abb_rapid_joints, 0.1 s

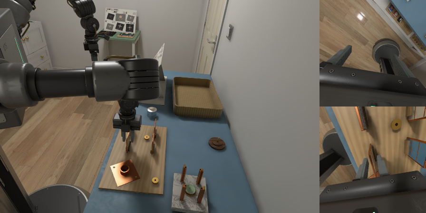R joints 93 15 -117 106 -64 -4 -64, 465 -124 65, 0 0 -100, 89 -45 0, 24. L joints -38 140 22 129 -46 13 161, 413 365 232, 0 0 -100, 0 -100 0, 110. Torso joints 765. Base. Camera 307 -737 667, 36 74 -56, 92 -40 7
T_ROB_R: MoveAbsJ [92.9,15.2,-117.1,105.6,-63.7,-4.2,-64.3], vmax, fine, tool0;
T_ROB_R: g_MoveTo 24.4;
T_ROB_L: MoveAbsJ [-38.3,140.2,21.8,128.6,-45.6,13.3,160.7], vmax, fine, tool0;
T_ROB_L: g_MoveTo 110.0;
Set_torso [765.1];
Set_base [0.0,0.0,0.0];

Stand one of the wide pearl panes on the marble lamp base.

T_ROB_R: MoveAbsJ [93.0,15.3,-117.1,105.6,-63.7,-4.1,-64.4], vmax, fine, tool0;
T_ROB_R: g_MoveTo 0.4;
Set_base [0.1,0.0,0.0];
